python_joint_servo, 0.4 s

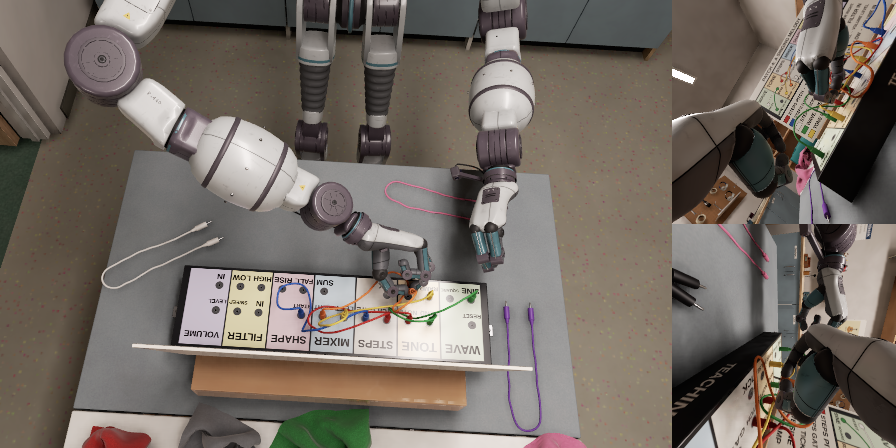R joints 84 28 -108 96 -12 -8 23, 684 151 102, 74 34 -58, -37 93 8, 0, tips 23 43 134, 28 67 136, 9 55 79. L joints -2 20 0 117 -3 -18 -6, 635 310 129, 78 25 -57, -62 41 -67, 0, tips 24 -46 133, 27 -71 135, 9 -54 93. Torso joints 552. Base. Camera 1063 -10 1194, -43 0 -90, -5 100 3
right.servo_j([1.460, 0.486, -1.889, 1.672, -0.208, -0.138, 0.399])
right.gripper.move(0.000)
right.move_thumb(0.023, 0.043, 0.134)
right.move_index(0.028, 0.067, 0.136)
right.move_middle(0.009, 0.055, 0.079)
left.servo_j([-0.027, 0.357, 0.001, 2.048, -0.045, -0.311, -0.104])
left.gripper.move(0.000)
left.move_thumb(0.024, -0.046, 0.133)
left.move_index(0.027, -0.071, 0.135)
left.move_middle(0.009, -0.054, 0.093)
torso.move(0.552)
base.move(0.000, 0.000, 0.000)

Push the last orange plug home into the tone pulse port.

right.servo_j([1.496, 0.484, -1.919, 1.689, -0.182, -0.143, 0.411])
right.gripper.move(0.001)
right.move_thumb(0.025, 0.048, 0.132)
right.move_index(0.029, 0.061, 0.133)
right.move_middle(0.009, 0.056, 0.079)
left.move_thumb(0.024, -0.045, 0.134)
